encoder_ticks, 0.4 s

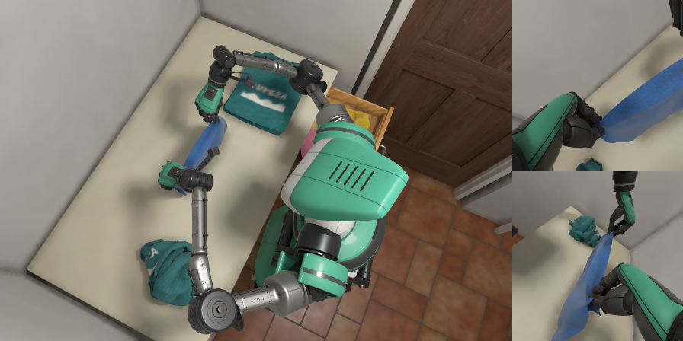R joints 78 55 -40 98 104 -94 -33, 489 -211 1065, 0 0 -100, 25 97 0, 0, tips 12 45 124, 21 50 125, 6 54 128, -13 47 122, -28 49 110. L joints 133 36 -106 109 81 -65 64, 525 35 1064, 6 0 -100, -97 24 -5, 0, tips 15 -43 124, 22 -51 126, 6 -48 126, -12 -47 122, -28 -49 109. Torso joints 215. Base. Camera 188 343 2187, 9 -34 -93, -95 -30 2
2933,2673,1595,3161,3231,984,1668,0,12,45,124,21,50,125,6,54,128,-13,47,122,-28,49,110,3556,2460,842,3292,2968,1306,2771,0,15,-43,124,22,-51,126,6,-48,126,-12,-47,122,-28,-49,109,215,0,0,2048

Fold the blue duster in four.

2801,2808,1642,3361,3279,1083,1712,0,21,82,103,19,31,116,5,38,119,-13,47,122,-28,49,110,3574,2521,816,3454,2936,1290,2872,0,20,-78,103,19,-28,115,5,-36,119,-12,-47,122,-28,-49,109,215,0,0,2048
